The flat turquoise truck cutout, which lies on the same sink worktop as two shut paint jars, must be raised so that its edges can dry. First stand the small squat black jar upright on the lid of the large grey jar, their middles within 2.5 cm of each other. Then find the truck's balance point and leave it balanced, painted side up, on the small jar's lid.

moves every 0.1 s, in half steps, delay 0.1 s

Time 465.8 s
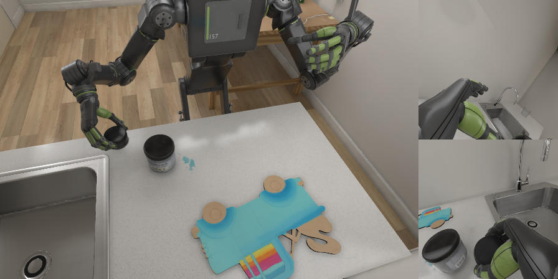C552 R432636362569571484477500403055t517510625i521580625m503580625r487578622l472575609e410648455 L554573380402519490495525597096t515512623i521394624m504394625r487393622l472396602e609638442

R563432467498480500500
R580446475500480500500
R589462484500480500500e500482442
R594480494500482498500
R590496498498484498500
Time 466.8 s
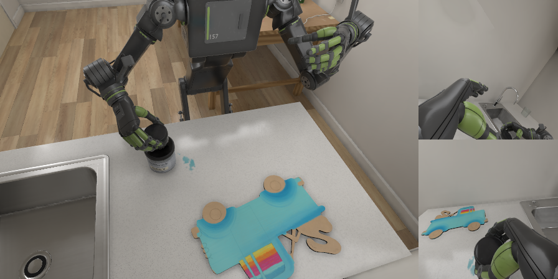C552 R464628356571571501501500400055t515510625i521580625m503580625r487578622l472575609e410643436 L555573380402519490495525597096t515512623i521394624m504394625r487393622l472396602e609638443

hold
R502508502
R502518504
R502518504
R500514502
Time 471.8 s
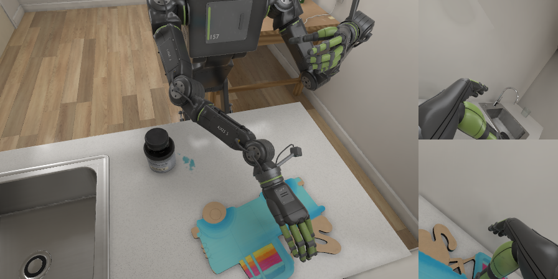C552 R552648292519587454534450420096t515488623i521605625m504607626r488607622l472604602e483618391 L555573380402519490495525597096t515512623i521394624m504394625r487393622l472396602e609638443

hold
hold
hold
R494498505
hold
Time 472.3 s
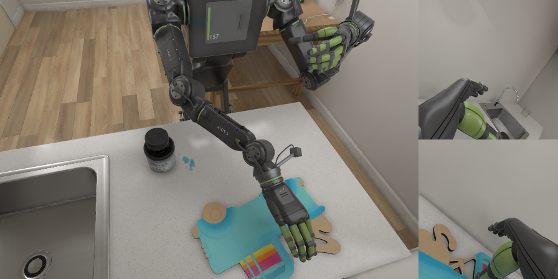C552 R552648292519587454534450420096t515488623i521605625m504607626r488607622l472604602e483618391 L555573380402519490495525597096t515512623i521394624m504394625r487393622l472396602e609638443

hold
hold
hold
Rt517508502i500506497m500503499
Rt547538497i502517492m500515497r499508497l499502499
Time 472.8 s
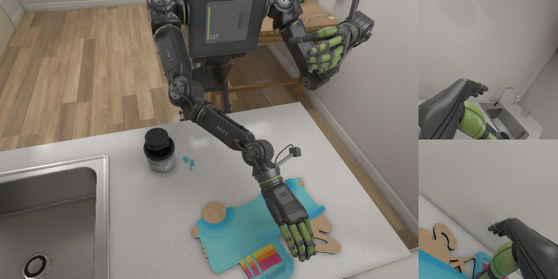C552 R552648292519587454534450420096t525492624i521606624m504608625r488607622l472604602e482618391 L555573380402519490495525597096t515512623i521394624m504394625r487393622l472396602e609638443

Rt559569480i504531481m501527492r498516493l496506496
Rt538589460i505532477m501537482r496529483l492512490
Rt497583454i504523480r496530479l491514488
Rt479553468m500515489r497521483l492514486
Rt484520489i500503496m500507494r499506495l496506494
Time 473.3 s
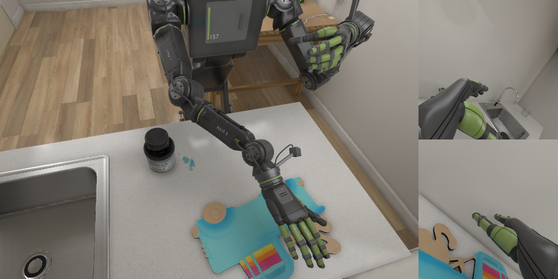C552 R552648292519587454534450420030t563600576i526641600m504648607r483643599l462619590e482618391 L555573380402519490495525597096t515512623i521394624m504394625r487393622l472396602e609638443

Rt494501502i497492508m500497503r500497503l498502497
Rt496486510i491462524m499459519r500477515l500493505
Rt487473513i492431525m500411506r504427514l505459515
Rt476460507i495422514m502405468r506405478l513428495
Rt469458495i498448502m503439450r506426452l514430466
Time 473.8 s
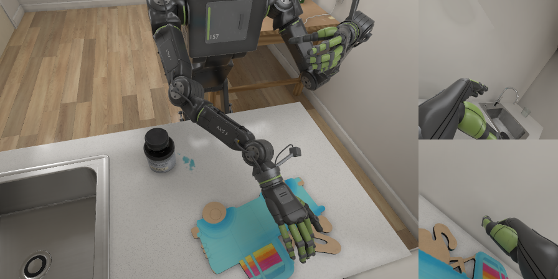C552 R552648292519587454534450420000t547577589i517577629m504564613r487571614l472577605e482618391 L555573380402519490495525597096t515512623i521394624m504394625r487393622l472396602e609638443

Rt477469492m502480462r503469456l505462455
Rt485481496l505490474
Rt493494498i500497499r501499493l504500493
R496500502t496497498i501494498r500500495l501500496
R496518502
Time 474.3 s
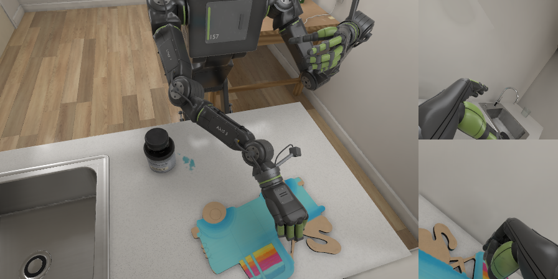C552 R552648292519587454534450420000t522545581i517551625m506544575r490540568l478538563e482618391 L555573380402519490495525597096t515512623i521394624m504394625r487393622l472396602e609638443

R496538502t499499499l500501497
R496548502i500499500e512496503
R496546502e512492501
R494534503e512494503
R496522504
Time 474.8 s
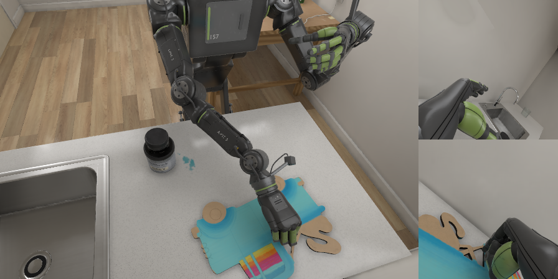C552 R552660292519587454534450420000t521544580i517548625m506544575r490540566l478539560e485618392 L555573380402519490495525597096t515512623i521394624m504394625r487393622l472396602e609638443

R496516502
R496514504
R496506504
hold
hold
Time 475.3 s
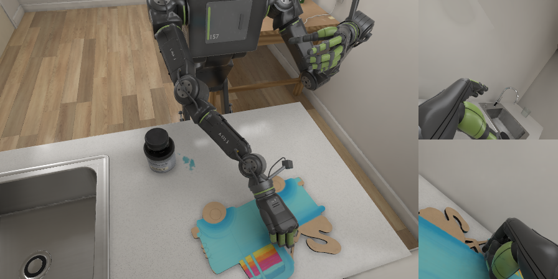C552 R552662292519586454534450420000t521544580i517548625m506544575r490540566l478539560e487618392 L555573380402519490495525597096t515512623i521394624m504394625r487393622l472396602e609638443

hold
E500508
E500530
E500555
Ri500499500 E500568
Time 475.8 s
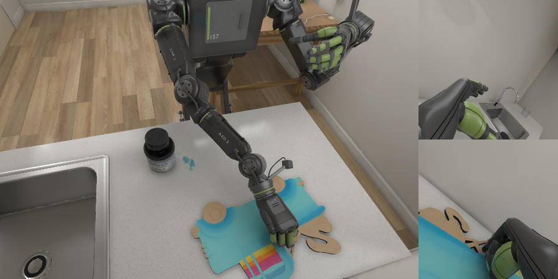C552 R552663292519586454534450420000t521544580i517548625m506544575r490540566l478539560e487618392 L555573380402519490495525597096t515512623i521394624m504394625r487393622l472396602e609638443

E500560
hold
hold
Ri500498500
hold
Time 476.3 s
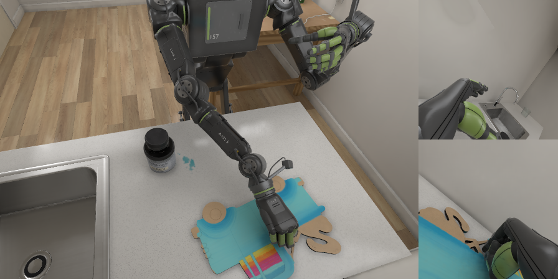C552 R552663292519586454534450420000t521544580i517548625m506544575r490540566l478539560e487618392 L555573380402519490495525597096t515512623i521394624m504394625r487393622l472396602e609638443

hold
hold
hold
R486500518e465516496
R474500535500502500500e429540498
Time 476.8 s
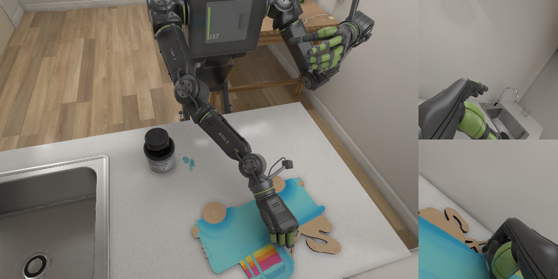C552 R550662294519586453534450420000t521544580i517547624m506544575r490540566l478539560e483620392 L555573380402519490495525597096t515512623i521394624m504394625r487393622l472396602e609638443

R461500551
R459500563
R459500569
R466500572
R472500576500496502500
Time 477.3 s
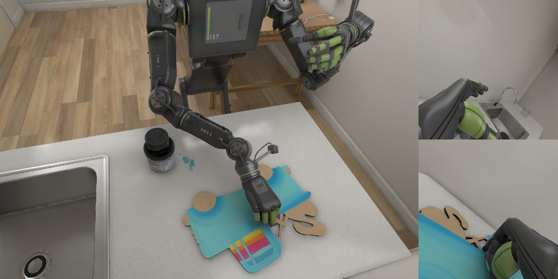C552 R541662311519586453533449420000t521544580i517549625m506544575r490540566l478539560e461633396 L555573380402519490495525597096t515512623i521394624m504394625r487393622l472396602e609638443

R476500575502494502500
R480500577502492500500e446518518
R486500576500490500500e448514520
R490500578500486500500i501497499
R492500577502484500500
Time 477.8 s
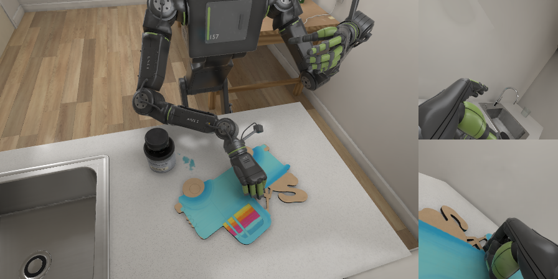C552 R538662329523586455540450423000t521544580i517549625m506544575r490540566l478539560e447639402 L555573380402519490495525597096t515512623i521394624m504394625r487393622l472396602e609638443

R494500577502484500500
R496500577500482500500i500497499
R499500579500480500500e461500514
R501500578500478500500
R501500578500476500500
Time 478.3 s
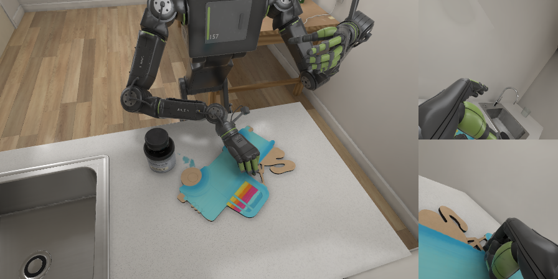C552 R537662350530586460552450431000t521544580i517549625m506544575r490540566l478539560e436640407 L555573380402519490495525597096t515512623i521394624m504394625r487393622l472396602e609638443

R498500577500474500500i501496498
R496500577500472500500
R494500577500470500500
R492500577502470502500i500498499
R490500576502470502500e460470500
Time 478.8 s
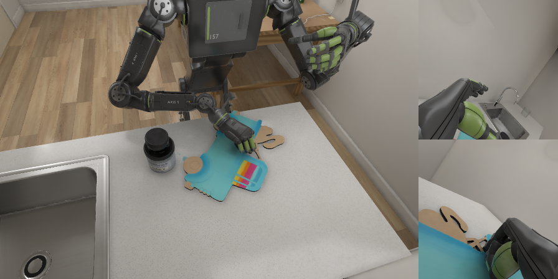C552 R536662373540587470570450449000t521544580i517546624m506544575r490540566l478539560e425637411 L555573380402519490495525597096t515512623i521394624m504394625r487393622l472396602e609638443

R488502574500468500500e458468501
R484502574500468500500e458466501
R482500574502468500500e462466500
R482500574500468500500i500499499e466466500
R486500572500468500500
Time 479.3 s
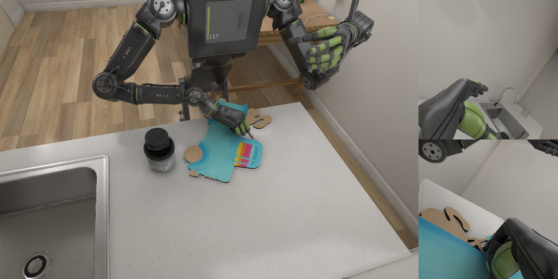C552 R532662393547586483582450471000t521544580i517546624m506544575r490540566l478539560e414629411 L555573380402519490495525597096t515512623i521394624m504394625r487393622l472396602e609638442

R490502570500472500500
R494500559500478500500
R497500547500484500500i500500499
R501500526500490500500i500501500
hold
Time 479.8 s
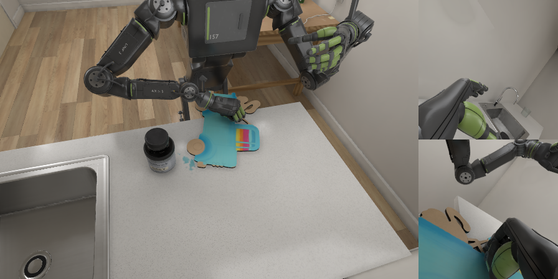C552 R531662405549586490585450484000t521544580i518546624m506544575r490540566l478539560e411624411 L555573380402519490495525597096t515512623i521394624m504394625r487393622l472396602e609638442

hold
Ri499502500
R504502500i499503501
R515502494
R529500487i499504501
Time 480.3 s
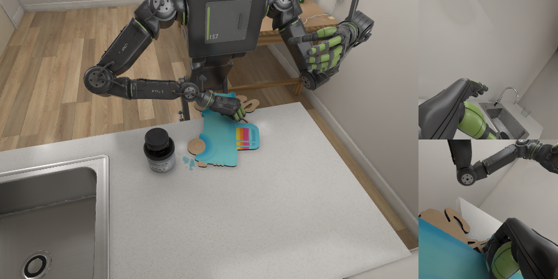C552 R532662405550586491585450484000t521544580i518546624m506544575r490540566l478539560e412625410 L555573380402519490495525597096t515512623i521394624m504394625r487393622l472396602e609638442

R542500477i499505501
R547500475i499505501
R544500477
R534500482
R521500488i499507502
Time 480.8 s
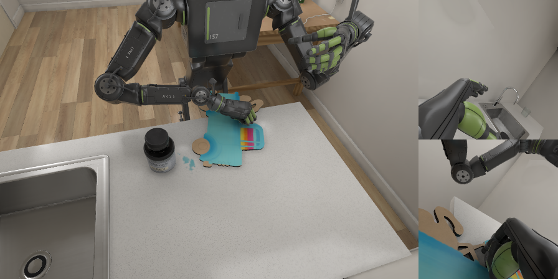C552 R542662400549587491585450484000t521544580i518545623m506544575r490540566l478539560e422627404 L555573380402519490495525597096t515512623i521394624m504394625r487393622l472396602e609638442

hold
Ri498508502
Ri498509502
R502496498i498509502 L502498500t500495501i500505501m500506500r500506500l500504502
R494478499500502500500i498510502 L511498493506504503500t500489501i500512501m500512500r500512500l500509505
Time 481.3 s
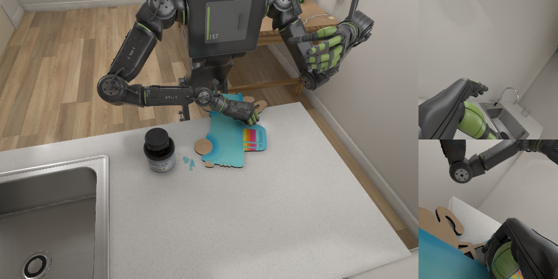C552 R543662399549587491585450484000t521544580i517548625m506544575r490540566l478539560e423627403 L555573379402519490495525597096t515509624i521398625m504397625r488397622l472398604e609638442

R484456498500504500500i498510502 L521500488515506506500t500489501i500514501m500512500r500512500l500508504
R467440477498510498500i499504501 L530512495523506508500t500487500i500512500m500512500r500512500l500506503
R455436455496514498500i500498500 L535526510527504509500t500488500i500510500m500511500r500511500l501508503
R445440444498518498500i501497499 L533542529531500511500t500489501i500504500m500503500r500506500
R443446442498520496500i500497499 L531552541533498510500t500496500i500503500m500504500r500504500l500502501
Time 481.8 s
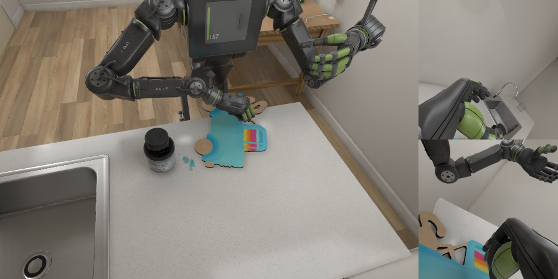C552 R533648390549586485583449476000t521544580i517549625m506544575r490540566l478539560e414617404 L563578380401512497497503600063t515492625i521414626m504413625r488413622l473410609e613638447

R441450442496522496500 L526558551533496510500t500488500i500506500m500503500r500502500l500504500
R441454442496522498500i500499500 L522562558533496508500t501475496i500513499m500508499l500503500
R439456442498522498500 L521566562533494508500t500496500i500503500m500502500
R437456443496522496500e461458526 L517570565533492510500t500510500i500496500e496534593
R437456443496524496500 L514572569533492510500e487534598
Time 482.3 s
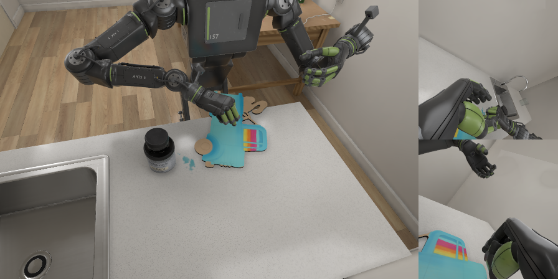C552 R517636373547584472575446461000t521544580i517548625m506544575r490540566l478539560e401607411 L569596396400504494493471595048t515481624i521420625m504417625r488415622l473413609e615647470

R436456445496524496500 L512572571531492511500i500496500e479530603
R436456447498524496500 L510574571531492511500e471526606
R436456447498524496500 L506574574531492511500e462522609
R434456447496526498500 L504576572530490513500e450518610
R432454449496526498500 L502576572530490515500e440512609
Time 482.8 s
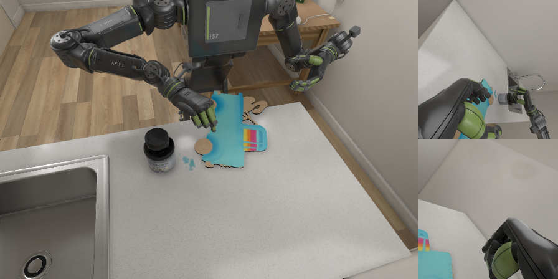C552 R497623356540581458561442446000t521544580i517548625m506544575r490540566l478539560e393598419 L572619417402495483489441580059t515490624i521416625m504416625r488415622l473413609e606654500

R432454453496524496500 L498576573530490515500e431502606
R430452453496524496500 L496576571530490515500e425492603
R431452455496526496500 L493576567528490517500e418486596
R429454458496526498500 L491574565526488517500
R429454460496526498500 L486572560526488519500
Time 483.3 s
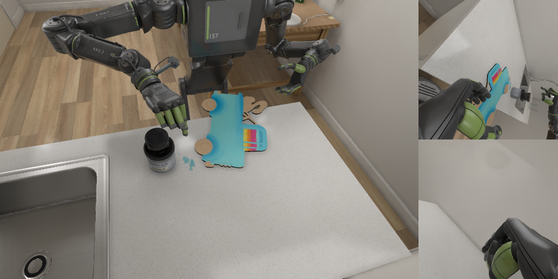C552 R479611344532579447546438436000t521544580i517548625m506544575r490540566l478539560e388592427 L570637434405486471492422562059t515490624i521416625m504416625r488415622l473413609e584652528

R427452462498526496500 L482570554525488521500e432460574
R426452466498524496500 L479568549523486522500e452444576
R424452468496524498500 L475564543523484522500e470438572
R424452472496524498500 L471558533521484522500e480442559
R423454476496524496500 L468552524517482524500e474456539
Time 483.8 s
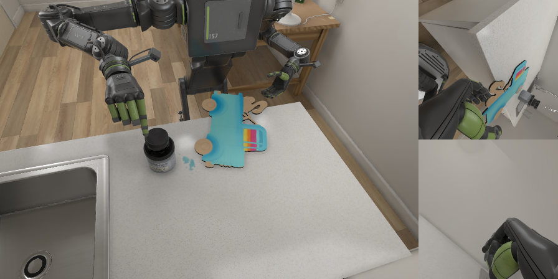C552 R455597334520576438527435429000t521544580i517548625m506544575r490540566l478539560e386587434 L563656446416474452504409542059t515490624i521416625m504416625r488415622l473413609e571638547

R421454481496524498500 L465544510517480524500e469468526
R420456485498524498500 L462538498517478522500e472478517
R418458489498522498500 L460528486514478521500e477484513
R423462492498520498500 L461520476514478519500e485490506
R435466497498516498500 L469510473512480515500e496492504
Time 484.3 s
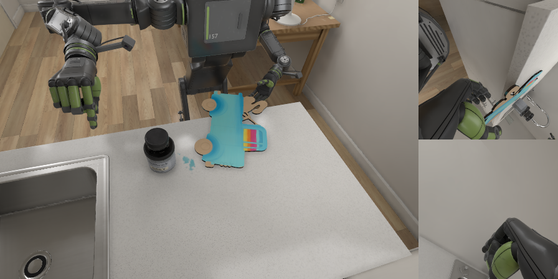C552 R434587331509574434512433427000t521544580i517548625m506544575r490540566l478539560e383584441 L554664444433467434514406532059t515490624i521416625m504416625r488415622l473413609e564632552

R454476501498512498500 L481504476509484509500e508494503
R478488500 L492502485e508498501
L499500494e504500500
R504500498500502500500
hold
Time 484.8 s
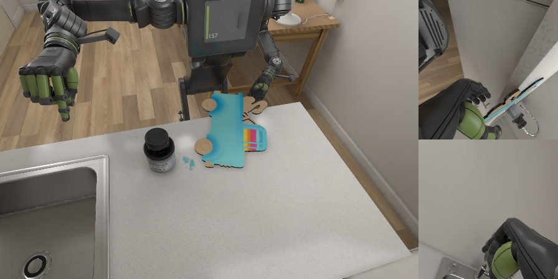C552 R427584331506573432506432427000t521544580i517548625m506544575r490540566l478539560e383582444 L551665440439467428516406529059t515490624i521416625m504416625r488415622l473413609e565632552

hold
hold
hold
R504498498
R508500495
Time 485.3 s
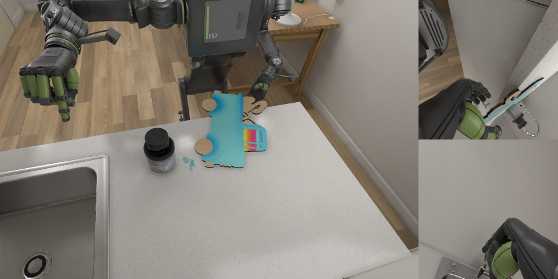C552 R427584331506573432506432427000t521544580i517548625m506544575r490540566l478539560e383583444 L551665441439467428516406529059t515490624i521416625m504416625r488415622l473413609e565631552

R508500495
hold
hold
L489500487500488502500t500497500i500502500m500502500r500502500l500503500e488498501
L473500475500478502500t500487500i500512500m500512500r500512500l500513500e478496502
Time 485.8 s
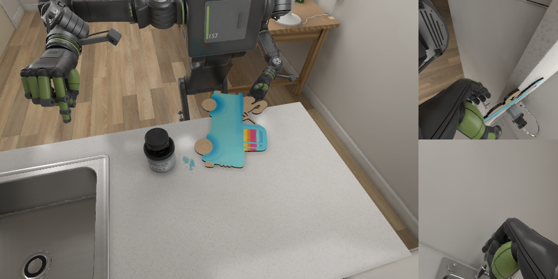C552 R428584331506573432506432427000t521544580i517548625m506544575r490540566l478539560e383583443 L550665439441467426515406530059t515490624i521416625m504416625r488415622l473414609e565631552

R502498498 L468498469500474500500r500512500l500513500e474498501
L471500471500476500500t500498500i500504500m500504500r500507500l500505500e472500499
L475500477500480500500t501490498i500505499m500502499r500505500l500503500e469500495
L482500480500484502500t500497500i500503500m500503500e473502495
L491500489502490502500t500497500e484500498
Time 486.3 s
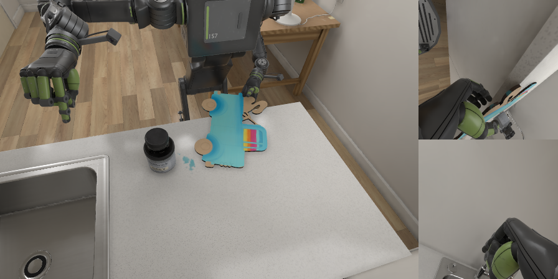C552 R428584330506573432506432427000t521544580i517548625m506544575r490540566l478539560e383583443 L542665432459466415509406533032t516476624i521429625m504428625r488428622l472426609e557631551

L498500496502496500500t500492498i500506499m500503499
Lt502477493i500513497m500507498
Lt500502500i500499500m500501500
Lt499504502i500501501m500503501r500505500l500505500
L504500500t499511503i500500501m500502501
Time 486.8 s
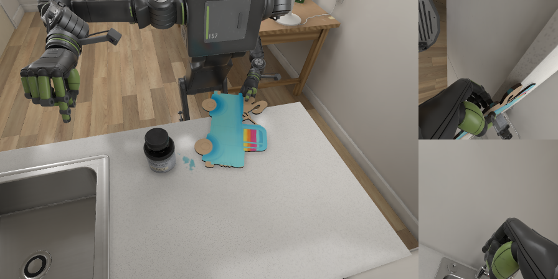C552 R428584331506573432506432427000t521544580i517548625m506544575r490540566l478539560e383583443 L542665432459467415508406532024t515472623i521434625m504432625r488431622l472429609e556631551

Li500503500m500504500r500505500l500505500
Li500504500m500505500r500505500l500505500
Li500503500m500504500r500505500l500505500
Li500504500m500504500r500505500l500505500
Li500504500m500504500r500505500l500505500
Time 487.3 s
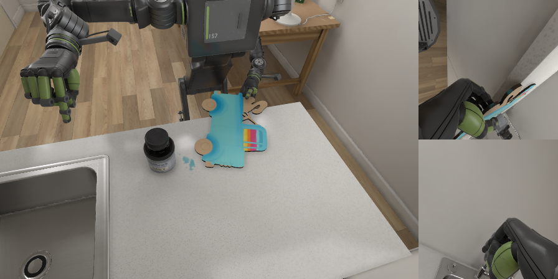C552 R428584331506573432506432427000t521544580i517548625m506544575r490540566l478539560e383583443 L542665432459467415508406532021t515475624i521439625m504438625r488438622l472436609e556631551

Li500504500m500504500r500505500l500505500
Li500504500m500504500r500505500l500505500
Li500504500m500505500r500505500l500505500
Li500499500m500504500r500506500l500505500
Lm500502500l500505500
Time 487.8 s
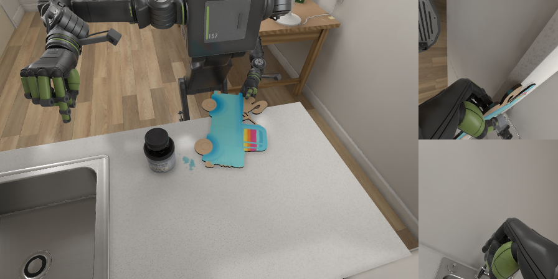C552 R428584330506573432506432427000t521544580i517548625m506544575r490540566l478539560e383583443 L542665432459467415508406532016t515475624i521443626m504444625r488446622l472444609e556631551

Lt501489498i500506498m500502499
Lt502475493i499514495m500505497r501504498l501501500
Lt504463484i499520491m501509495r501505497
Lt504467484i498519491m501509495r501505497
L502496500t504468483i499522490m501511495l500502500
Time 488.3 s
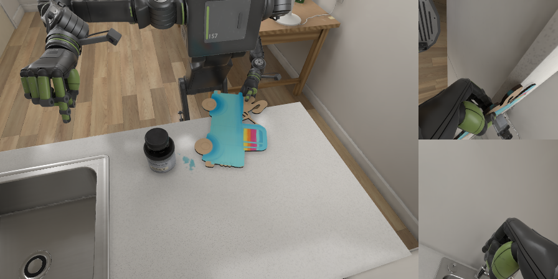C552 R428584330506573432506432427000t521544580i517548625m506544575r490540566l478539560e383583443 L542665432459467415508406532002t516463622i519447624m505446624r488449621l473447609e556631551

L504486500t504468483l500503500e515498504
L510474497t503467483m500512495l500503500e531498507
L524466495i497522489r500503499e539498506
L537462492t503466482e545500503
L545468489e554504498
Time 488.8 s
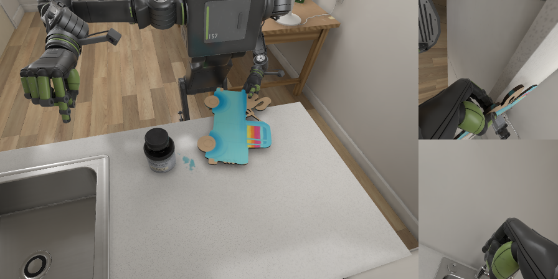C552 R428584330506573432506432427000t521544580i517548625m506544575r490540566l478539560e383583443 L547659431459468415508405531002t517464623i522448625m506447625r488449621l473450609e563630553

L543476487e560506495
L527486491e542504495
Le516502498
L502496498
hold
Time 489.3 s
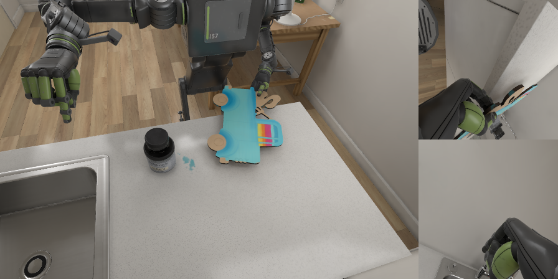C552 R428584330506573432506432427000t521544580i517548625m506544575r490540566l478539560e383583443 L553656430459468415508405532002t517464623i522448625m506447625r488450621l473450609e571631552

hold
hold
hold
L502498496
hold
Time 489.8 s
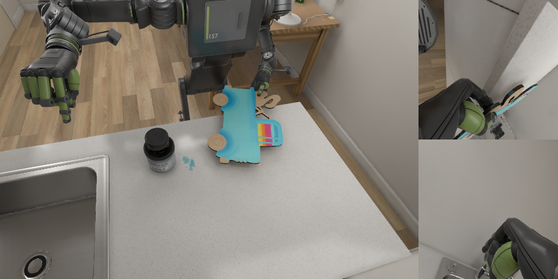C552 R428584330506573432506432427000t521544580i517548625m506544575r490540566l478539560e383583443 L553656430459468415508405532002t517464623i522448625m506447625r488450621l473450609e571631552

hold
L502496498
hold
L506496497496504502500
L510494497496510502500
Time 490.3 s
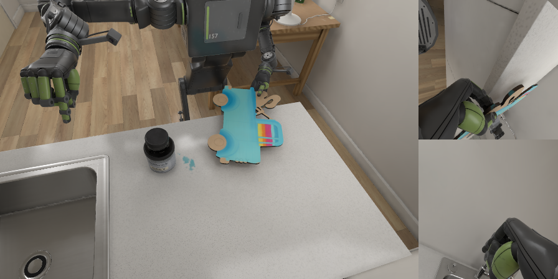C552 R428584330506573432506432427000t521544580i517548625m506544575r490540566l478539560e383583443 L553656430457468416509406532002t517464623i522448625m506447625r488450621l473450609e572631552

L516492496498518500500
L518490496498524500500t502466482m499512493
L519486494498528502500
L519482492498530502500
L515478490498532502500
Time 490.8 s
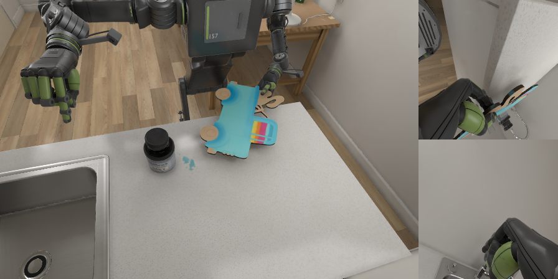C552 R428584330506573432506432427000t521544580i517548625m506544575r490540566l478539560e383583443 L557653429440468427515405529002t517464623i522448625m507447625r488450621l473450609e594632546

L511476489498532502500
L508470485498530502500
L504464483498530502500
L496458478496532502500
L485450473496532502500
